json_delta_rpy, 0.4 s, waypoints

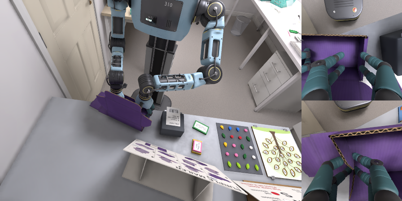R 443 -104 802, 14 -2 -99, 20 98 0, 0, tips 18 -6 129, 19 7 130, -19 8 129, -19 -5 130. L 447 63 862, 0 0 -100, 9 100 0, 35, tips 19 26 132, 19 -25 131, -19 -25 131, -19 27 131. Base. Camera 880 176 1582, -58 -11 -81, -32 94 10

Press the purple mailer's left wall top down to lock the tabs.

{"right": {"position": {"x": -0.5, "y": -1.3, "z": -2.6}, "rotation": {"roll": -0.1, "pitch": -0.1, "yaw": -0.1}, "thumb": {"thumb_x": 1.2, "thumb_y": 19.9, "thumb_z": -11.4}, "index": {"index_x": 0.0, "index_y": -30.9, "index_z": -21.2}, "middle": {"middle_x": 0.0, "middle_y": -28.0, "middle_z": -19.0}, "ring": {"ring_x": 0.0, "ring_y": 28.0, "ring_z": -20.0}}, "left": {"position": {"x": 0.5, "y": 4.5, "z": -11.7}, "rotation": {"roll": 0.1, "pitch": 0.1, "yaw": 0.0}, "grip": 0.34, "thumb": {"thumb_x": 0.0, "thumb_y": 2.9, "thumb_z": 0.5}, "index": {"index_x": 0.0, "index_y": -0.8, "index_z": -0.4}, "middle": {"middle_x": 0.0, "middle_y": 0.6, "middle_z": -0.7}, "ring": {"ring_x": 0.0, "ring_y": -1.6, "ring_z": -0.7}}, "base": {"forward": -0.1, "left": 0.1, "turn_left": 0.0}}
